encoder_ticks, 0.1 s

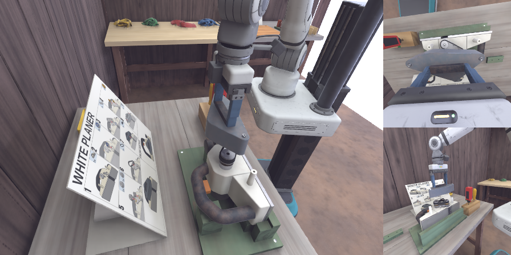R joints -56 23 91 0 66 42, 367 449 267, 0 -1 -100, -24 97 -1, 84. Torso joints 519. Base. Camera 444 856 537, 0 -78 -63, -100 -3 4
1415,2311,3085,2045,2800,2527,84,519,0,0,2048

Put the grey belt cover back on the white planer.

1387,2338,3066,2051,2791,2541,74,519,0,0,2048
